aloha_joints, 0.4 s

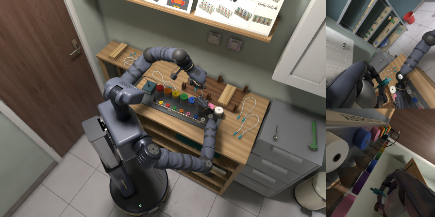R joints 58 29 -66 83 129 -31 -153, 629 50 1002, 76 62 -18, -63 77 0, 1, tips 18 35 106, 19 57 108, 7 45 62, -10 43 56, -22 42 51. L joints 117 10 -63 84 92 -91 17, 461 -69 1328, 17 10 -98, -51 86 0, 2, tips 19 -34 106, 18 -57 108, 6 -45 62, -10 -43 55, -22 -42 50. Torso joints 696. Base. Camera -63 -646 2204, 27 51 -81, 86 -50 -3
[2.039, 0.179, -1.098, 1.459, 1.604, -1.597, 0.292, 0.02, 0.019, -0.034, 0.106, 0.018, -0.057, 0.108, 0.006, -0.045, 0.062, -0.010, -0.043, 0.055, -0.022, -0.042, 0.050, 1.009, 0.501, -1.149, 1.453, 2.257, -0.545, -2.673, 0.01, 0.018, 0.035, 0.106, 0.019, 0.057, 0.108, 0.007, 0.045, 0.062, -0.010, 0.043, 0.056, -0.022, 0.042, 0.051, 0.696, 0.000, 0.000, 0.000]

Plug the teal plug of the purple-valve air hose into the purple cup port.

[2.039, 0.179, -1.097, 1.460, 1.605, -1.597, 0.292, 0.00, 0.019, -0.041, 0.103, 0.020, -0.049, 0.103, 0.006, -0.044, 0.063, -0.011, -0.043, 0.055, -0.022, -0.042, 0.050, 0.982, 0.493, -1.145, 1.429, 2.261, -0.564, -2.666, 0.00, 0.020, 0.051, 0.096, 0.022, 0.041, 0.098, 0.007, 0.045, 0.062, -0.010, 0.043, 0.056, -0.022, 0.042, 0.050, 0.696, 0.000, 0.000, 0.000]
